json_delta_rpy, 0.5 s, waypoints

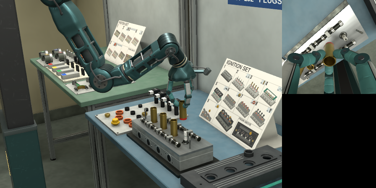R 457 -185 202, 1 0 -100, -91 -41 -1, 20, tips 0 -17 152, 16 9 152, -17 10 152. Base. Camera -204 -1389 715, 36 87 -33, 92 -40 -6

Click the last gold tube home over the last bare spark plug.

{"arm": {"position": {"x": -20.9, "y": -51.2, "z": 3.3}, "rotation": {"roll": 0.0, "pitch": 0.7, "yaw": -2.8}, "grip": 0.04, "thumb": {"thumb_x": 0.0, "thumb_y": 19.7, "thumb_z": -10.8}, "index": {"index_x": -24.8, "index_y": -13.9, "index_z": -16.7}, "middle": {"middle_x": 25.9, "middle_y": -14.9, "middle_z": -16.9}}, "base": {"forward": 0.2, "left": 0.0, "turn_left": 0.0}}
